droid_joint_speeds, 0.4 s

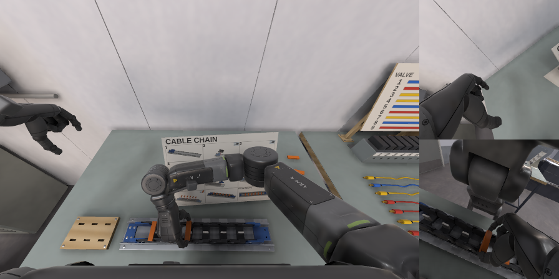R joints 62 -10 -96 88 -81 98 110, 162 79 63, 5 -33 -94, -100 2 -5, 34, tips 15 13 124, 15 80 125, 7 45 63, -10 43 56, -22 41 51. L joints 108 97 -82 128 85 -80 31, 339 401 335, 1 0 -100, -100 1 -1, 48, tips 15 -3 124, 15 -90 126, 7 -43 74, -10 -40 66, -22 -39 60. Torso joints 397. Base. Head 0 48. Camera 69 4 627, 67 0 -74, 0 -100 0

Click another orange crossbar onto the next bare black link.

[-0.09, 0.02, 0.07, 0.02, -0.10, 0.03, -0.02, 0.80, 0.000, 0.000, 0.000, 0.000, 0.000, 0.000, 0.000, 0.000, 0.000, 0.000, 0.000, 0.000, 0.000, 0.000, 0.000, 0.00, 0.00, 0.00, 0.00, 0.00, 0.00, 0.00, 0.50, 0.000, 0.000, 0.000, 0.000, 0.000, 0.000, 0.000, 0.000, 0.000, 0.000, 0.000, 0.000, 0.000, 0.000, 0.000, 0.001, 0.000, 0.000, 0.000, 0.00, 0.00]
